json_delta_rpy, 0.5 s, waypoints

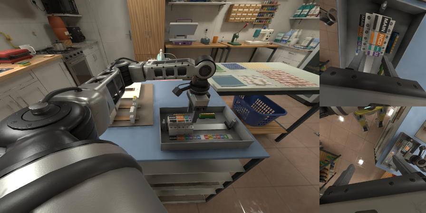R 279 -42 443, 0 0 -100, 0 100 0, 110. L 431 224 99, 1 0 -100, 64 77 1, 54. Base. Head 48 39. Camera 97 64 424, 52 58 -63, 74 -67 0

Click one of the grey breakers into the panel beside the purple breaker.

{"right": {"position": {"x": -0.6, "y": 0.2, "z": 0.3}}, "left": {"position": {"x": -111.8, "y": 137.5, "z": 32.5}, "rotation": {"roll": -0.2, "pitch": 0.4, "yaw": 0.5}, "grip": 0.52}, "base": {"forward": -0.1, "left": 0.0, "turn_left": 0.0}, "head": {"pan": 0.0, "tilt": -0.1}}
